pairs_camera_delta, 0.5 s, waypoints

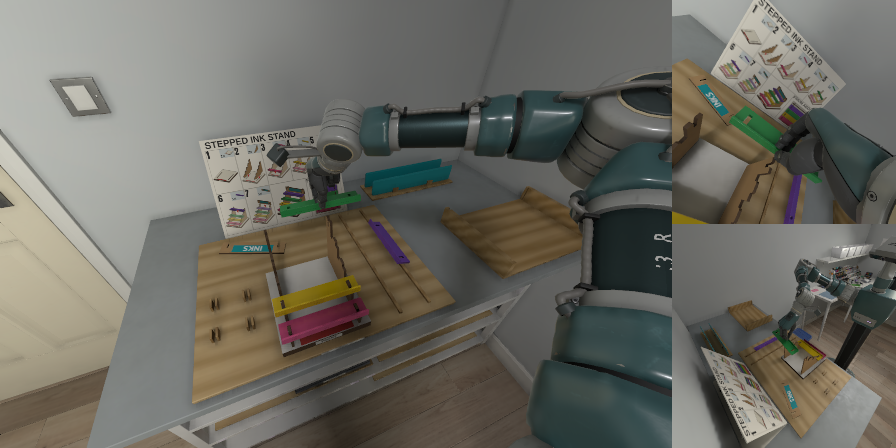R -35 -52 587, 2 75 66, -34 -61 71, 0, tips 15 39 124, 20 52 126, 6 51 125, -10 41 57, -20 39 54. Base. Head -21 40. Camera 560, 0 -77 -64

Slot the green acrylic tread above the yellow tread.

position x=-4 y=+115 z=-76 rotation rx=-0.8 ry=+0.3 rz=+0.5 thumb thumb_x=+5 thumb_y=+33 thumb_z=-17 index index_x=-1 index_y=-18 index_z=-8 middle middle_x=-2 middle_y=-14 middle_z=-9 ring ring_x=+0 ring_y=+0 ring_z=-1 little little_x=+1 little_y=+0 little_z=+0 | base forward=+0 left=+0 turn_left=+0.0 | head pan=+0.1 tilt=+0.0
